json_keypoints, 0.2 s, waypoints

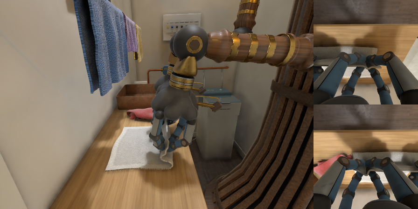R 521 78 919, 22 0 -98, 69 71 15, 12, tips 0 -16 177, 13 -1 176, 1 15 176, -14 0 176. L 523 238 920, 22 -1 -98, -69 70 -16, 10, tips 0 15 176, 15 1 175, 0 -14 175, -15 0 175. Base. Camera 534 632 1202, 3 -93 -36, -100 -2 -3
{"right": {"points": [494.8, 78.5, 1036.6, 509.8, 66.9, 917.0, 531.7, 89.6, 921.8], "thumb": [0.0, -16.0, 176.8], "index": [13.5, -1.4, 176.1], "middle": [0.8, 15.4, 176.3], "ring": [-14.0, 0.1, 176.2]}, "left": {"points": [496.6, 238.8, 1037.5, 512.1, 248.6, 917.9, 533.0, 227.4, 922.7], "thumb": [0.0, 15.5, 175.6], "index": [14.5, 1.2, 175.2], "middle": [0.2, -14.3, 175.1], "ring": [-15.2, -0.1, 174.9]}, "base": [0.0, 0.0, 0.000]}

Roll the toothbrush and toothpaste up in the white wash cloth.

{"right": {"points": [511.5, 79.2, 1037.9, 523.8, 71.3, 918.3, 537.7, 85.5, 920.5], "thumb": [0.0, -12.0, 174.5], "index": [7.4, 0.0, 172.8], "middle": [0.5, 7.9, 172.4], "ring": [-6.5, 0.4, 172.4]}, "left": {"points": [513.7, 238.4, 1038.8, 525.6, 245.2, 919.2, 539.6, 231.1, 921.4], "thumb": [0.0, 14.0, 174.7], "index": [10.3, -0.3, 172.8], "middle": [0.0, -11.0, 173.0], "ring": [-11.6, -0.1, 173.2]}, "base": [0.0, 0.2, 0.000]}
